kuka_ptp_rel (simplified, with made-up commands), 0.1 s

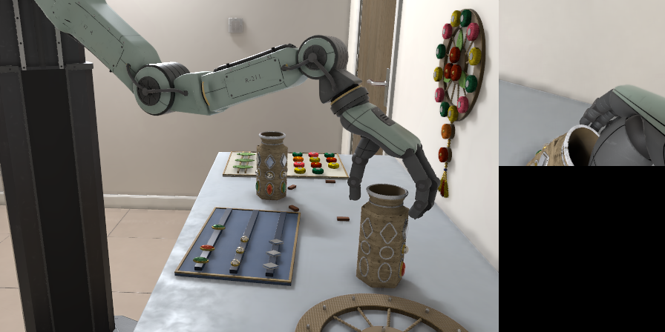R joints -30 47 62 -3 -72 5, 750 404 153, 0 0 -100, 90 44 0, 92, tips 20 1 149, 27 112 150, 5 113 150, -16 111 145. Torso joints 644. Camera 1261 -188 431, -82 50 -29, 52 85 1

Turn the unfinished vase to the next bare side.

PTP_REL {A1 0.02, A2 -0.19, A3 -0.64, A4 0.00, A5 0.83, A6 0.03}
GRIP(85.9)
SET_thumb({thumb_x 0.0, thumb_y 0.9, thumb_z 0.0})
